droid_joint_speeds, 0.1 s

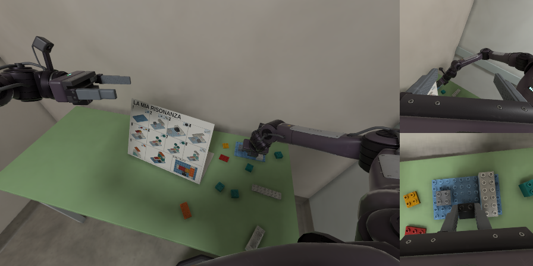R joints 58 59 -89 80 -41 -29 -48, 545 -414 47, 36 -22 -91, -51 -86 0, 30. L joints 82 51 -73 85 -34 66 -98, 536 69 517, -21 -98 -7, -94 18 30, 110. Torso joints 783. Base. Head -16 48. Camera 132 -22 752, 64 -18 -75, -28 -96 0

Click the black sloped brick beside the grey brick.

[-0.06, -0.06, -0.03, -0.09, 0.10, 0.02, -0.04, 1.00, 0.00, 0.00, 0.00, 0.00, 0.00, 0.00, 0.00, 0.00, 0.000, 0.000, 0.000, 0.00, 0.00, 0.00]
